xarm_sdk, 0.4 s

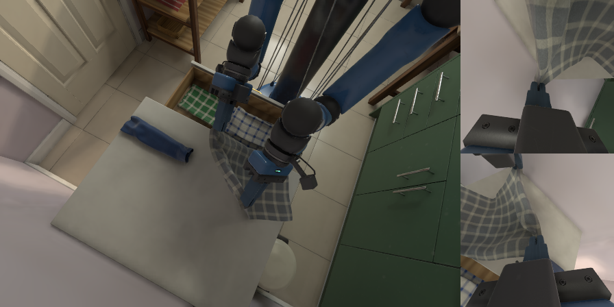R 551 -148 1015, 80 10 -59, 52 -61 60, 2. L 686 0 1016, 75 -5 -66, -45 70 -55, 2. Base. Camera 765 -55 1521, -30 -6 -95, -45 89 8
right.set_servo_cartesian([550.6, -147.6, 1015.3, 134.9, -32.8, 69.0])
right.set_gripper_position(18)
left.set_servo_cartesian([686.3, -0.2, 1015.6, -140.2, 30.3, -124.8])
left.set_gripper_position(21)
base.move(0.0, 0.0, 0.0)

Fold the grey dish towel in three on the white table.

right.set_servo_cartesian([578.4, -148.7, 1052.8, 125.8, -26.6, 80.0])
right.set_gripper_position(0)
left.set_servo_cartesian([685.0, 23.9, 1053.5, -130.4, 25.2, -113.1])
left.set_gripper_position(0)
base.move(0.1, 0.0, 0.0)
